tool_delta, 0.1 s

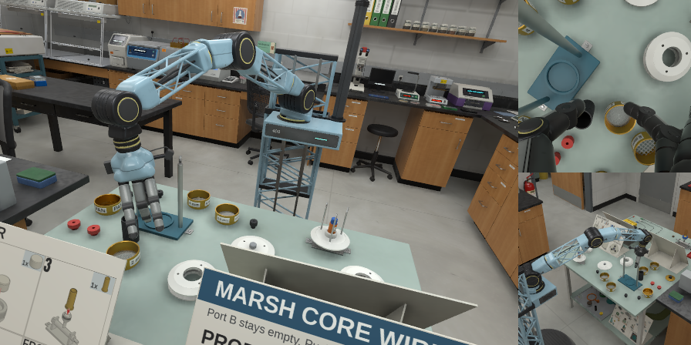R -258 479 726, 17 98 5, 33 -1 -94, 59, tips 0 -43 176, 30 125 157, 0 40 178, -30 124 158. Base. Camera 619, 5 43 90, 99 -11 0

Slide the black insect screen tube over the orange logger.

R467472501503500491501t500500500i500500500m500501500r500500500 B500500500
